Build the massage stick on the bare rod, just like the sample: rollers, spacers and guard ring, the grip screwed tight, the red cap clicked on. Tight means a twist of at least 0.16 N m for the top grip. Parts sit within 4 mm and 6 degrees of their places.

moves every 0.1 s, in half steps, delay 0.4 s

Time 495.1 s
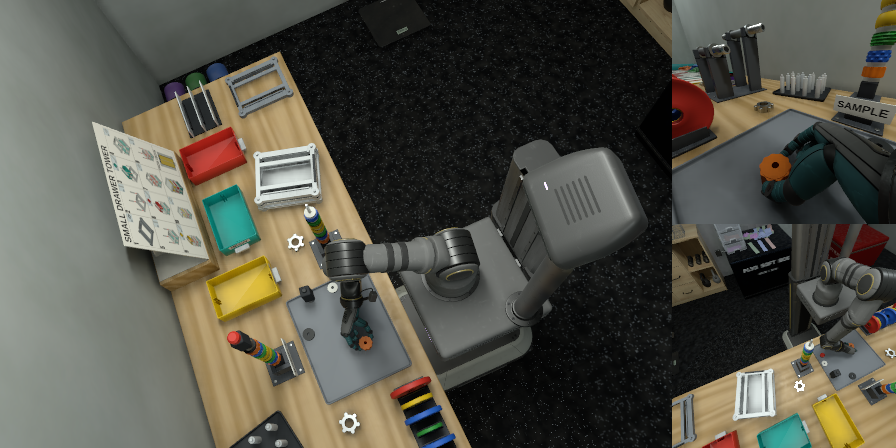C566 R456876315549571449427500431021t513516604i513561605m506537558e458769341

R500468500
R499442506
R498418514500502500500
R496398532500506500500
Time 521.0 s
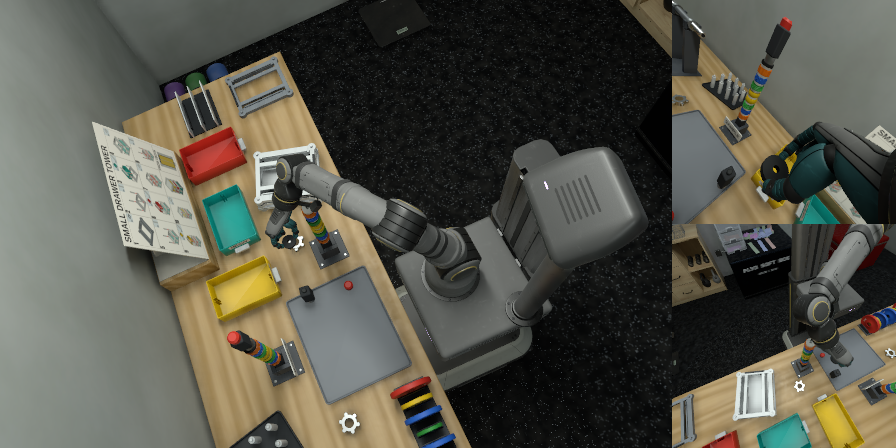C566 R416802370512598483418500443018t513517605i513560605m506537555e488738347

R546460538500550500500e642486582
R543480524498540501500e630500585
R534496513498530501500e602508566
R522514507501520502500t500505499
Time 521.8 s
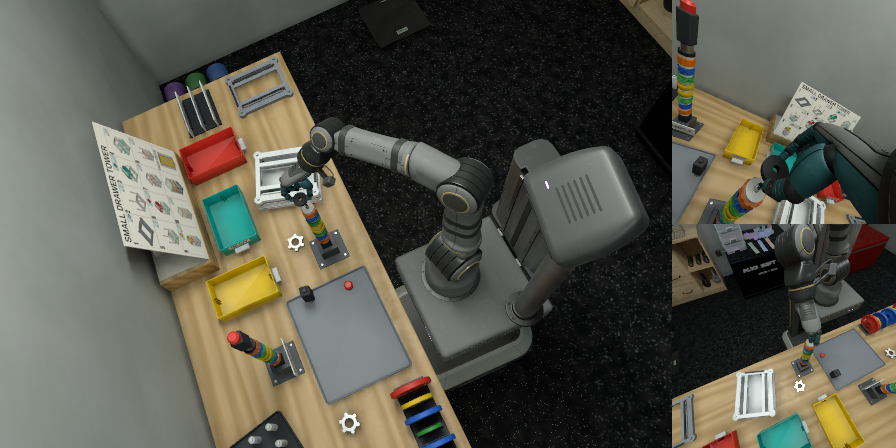C566 R428785388500598479400500498018t513518604i512560605m506537556e520732363

hold
hold
hold
hold
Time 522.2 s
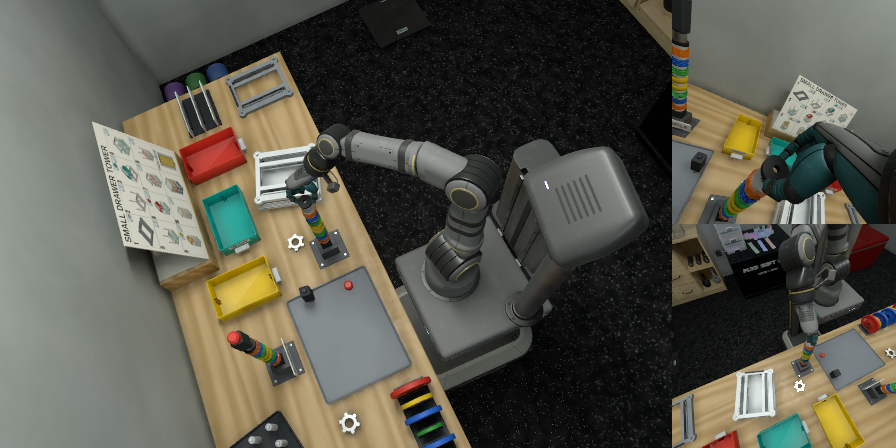C566 R430790388500598479400500502018t513518604i512560605m506536557e524733364

hold
R496500498
R496502498
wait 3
R499500498
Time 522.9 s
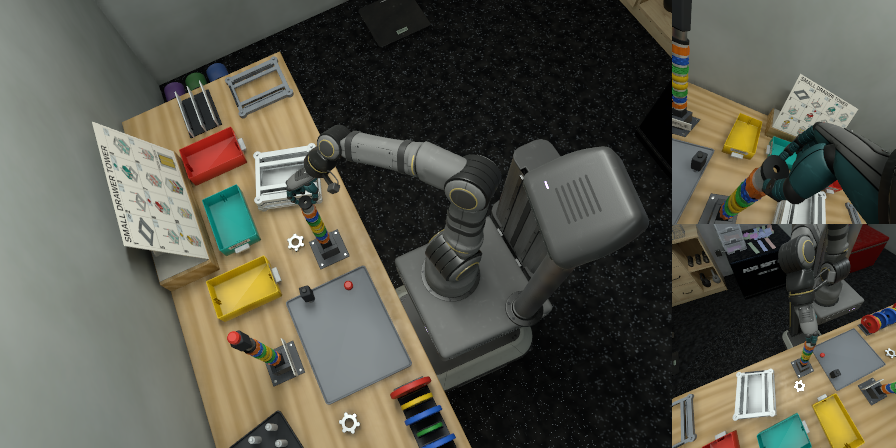C566 R430790388500598479400500502018t513518604i512560605m506536557e524733364

R500502497
R502506499
R500510500
R498512501
R497514500
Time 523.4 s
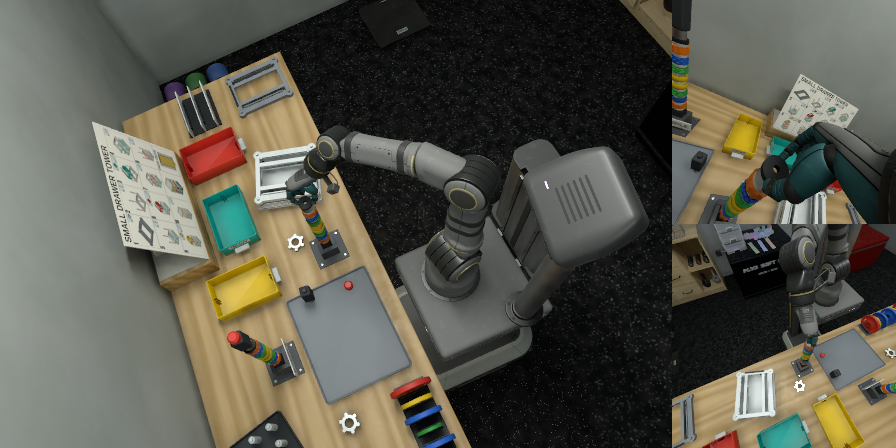C566 R429791388500598479400500502018t513518604i512560605m506536557e524733364

R499518498
R499520498
R497518500
R497514500
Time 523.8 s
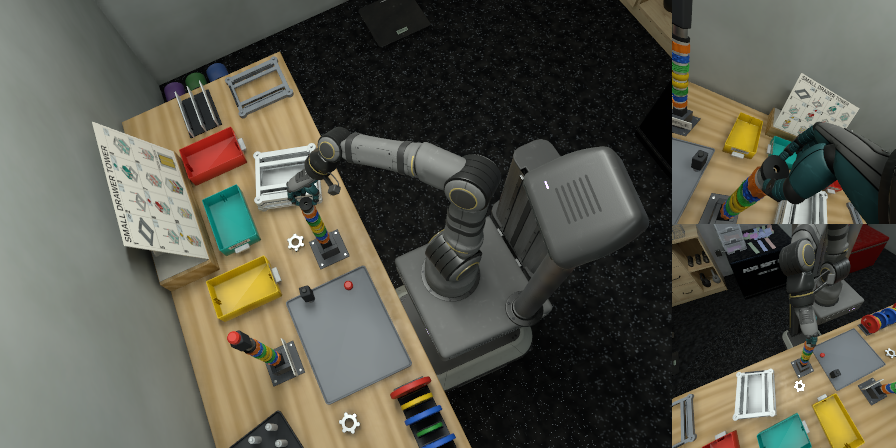C566 R430792388500598479400500502018t513518604i512560605m506536557e524733364

hold
hold
R500502500
hold
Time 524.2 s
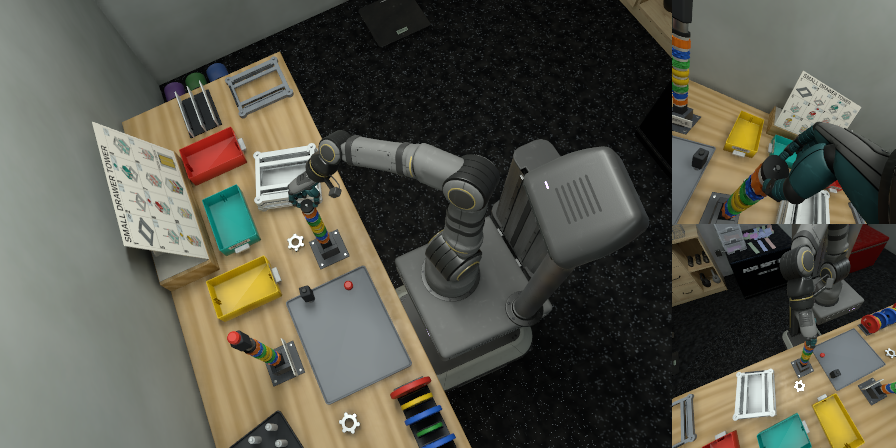C566 R430795388500598479400500502018t513518604i512560605m506536557e523733364

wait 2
Rt499504500i501496500
R497498502t500501500i500499500
R498494514t500499500i500501500
R497492531500502500500t501499500
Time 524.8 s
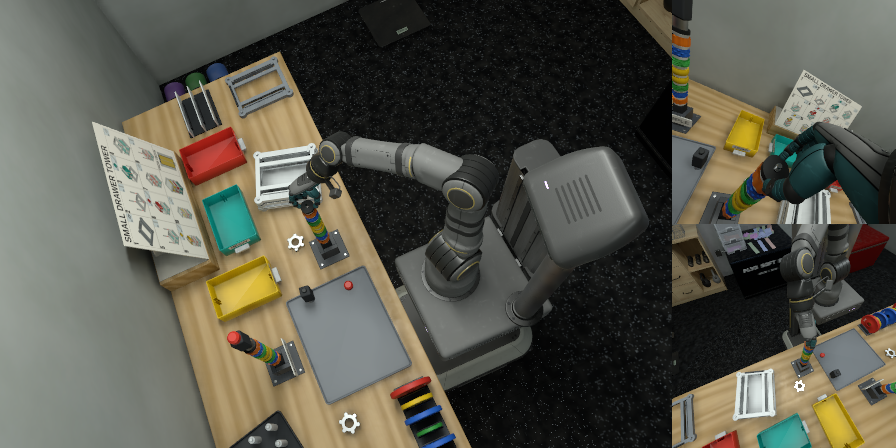C566 R430796388500598479400500502018t513518604i512560605m506536557e523733364

R494488548t500498500i500502500
R490484556500506500500t500497500i500503500e458498488
R479480546503510500500t500494500i500507500m500500503
R468480527503516500500m500500504
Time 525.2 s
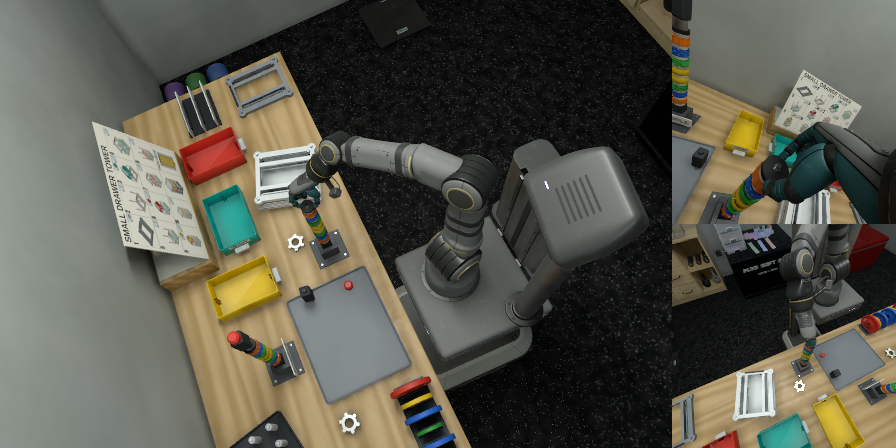C566 R430796388500598479400500502019t513517605i512561605m506536557e523733364

R454482500504526499500t500496500e458496456
R444490476504534499500m500500502e442496416
R441504451507544500500m500500502e429504374
R443520432509550499500
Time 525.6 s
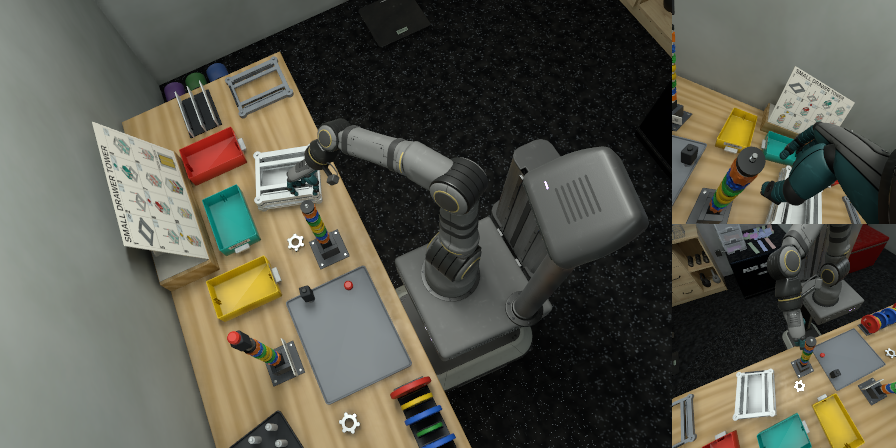C566 R429794396500598479400500504022t513515605i512563605m506536557e517732363

R457536420509554499500
R472554415509558499500e472542354
R493576412506558498500e486554357
R510592413504558499500
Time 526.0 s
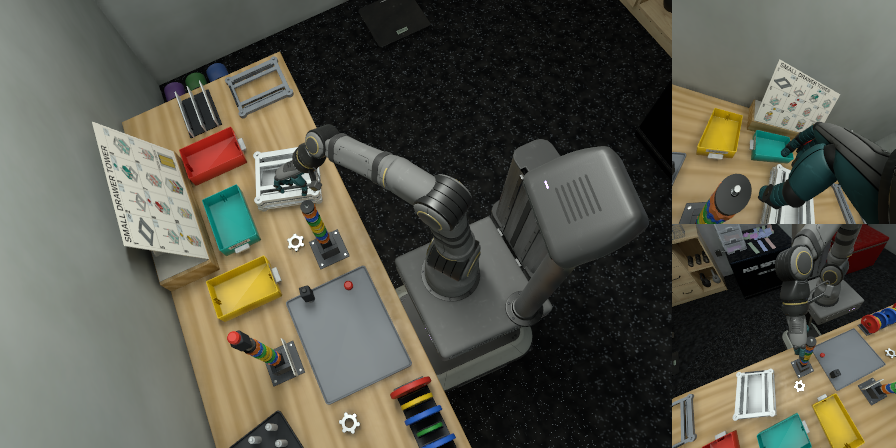C566 R420792395497598482403501523029t513510605i512568605m506536562e507732351

R524604420502556499500
R535610427500554500500
R543614436498552501500
R549614441498548504500
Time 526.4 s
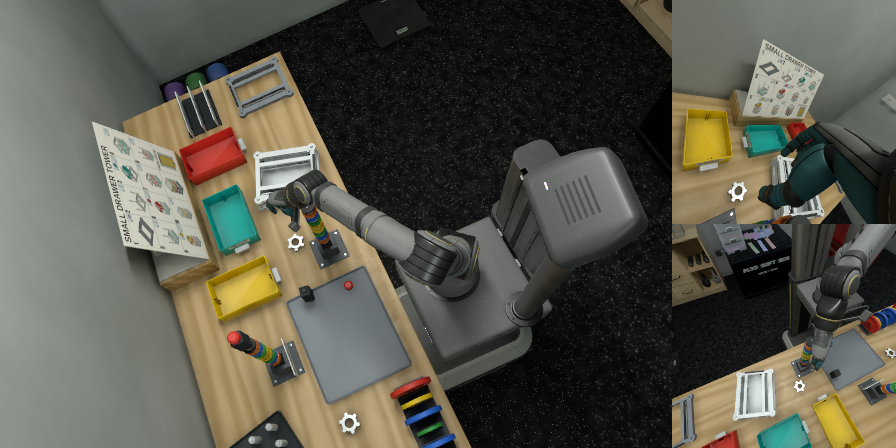C566 R414800381493599488415500553029t513510605i512568605m506536562e500738326

R552616449498546504500
R553616453496544505500
R549614459496540505500
R541608464497536507500e526586453
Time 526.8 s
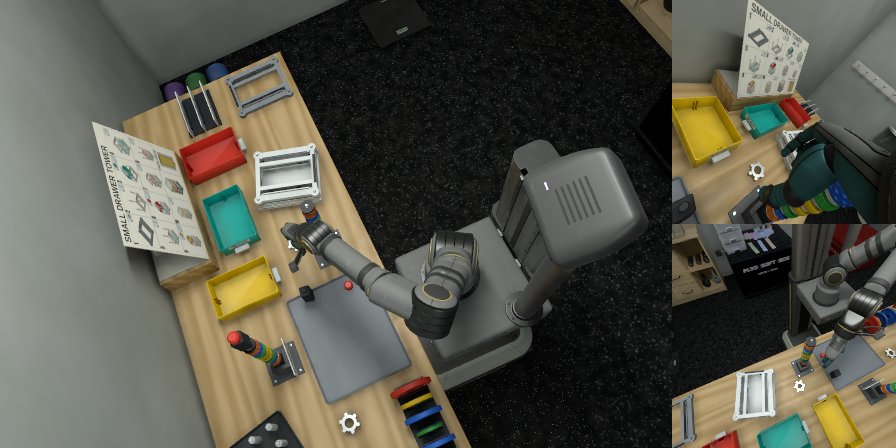C566 R418816369490599491433500575029t513510605i512568605m506536562e501752305

R523594470497528507500e515576465
R503580473498522504500
R478564476
R465552481498508501500
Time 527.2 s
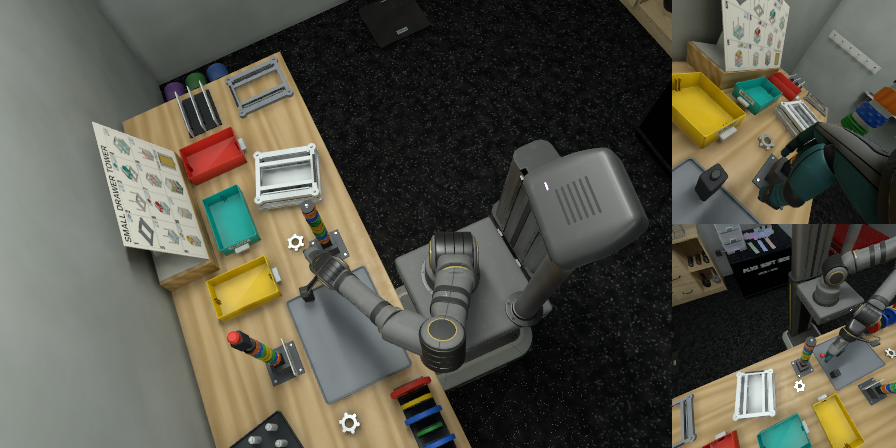C566 R426836359485599493456500590029t513510605i512568605m506536562e506767293

R463536485
R472524491
R482512495
hold
